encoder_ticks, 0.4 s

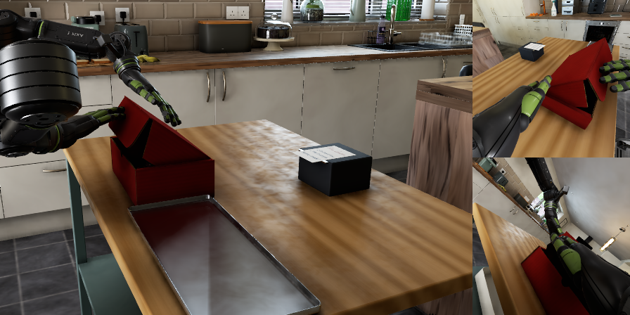R joints 107 34 -122 137 -2 -61 103, 436 6 76, 55 28 -79, 58 55 60, 30, tips 55 104 74, 26 144 97, 5 154 102, -19 148 92, -40 123 85. L joints 110 37 -121 66 -25 59 156, 561 150 101, -38 -35 -86, -73 68 5, 20, tips 56 -104 74, 23 -133 107, 9 -146 110, -18 -145 97, -40 -124 84. Torso joints 348. Base. Camera 248 -1030 403, 43 85 -31, 90 -44 1
3270,2432,658,3603,2024,1351,3220,30,55,104,74,26,144,97,5,154,102,-19,148,92,-40,123,85,3304,2465,671,2801,1760,2722,3824,20,56,-104,74,23,-133,107,9,-146,110,-18,-145,97,-40,-124,84,348,0,0,2048

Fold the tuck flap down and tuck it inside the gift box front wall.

3271,2431,658,3604,2031,1350,3222,29,55,104,74,26,143,97,5,153,102,-21,147,92,-40,122,86,3305,2360,686,2738,1769,2724,3874,28,55,-104,74,27,-141,99,4,-153,103,-18,-145,97,-41,-125,84,348,0,0,2048
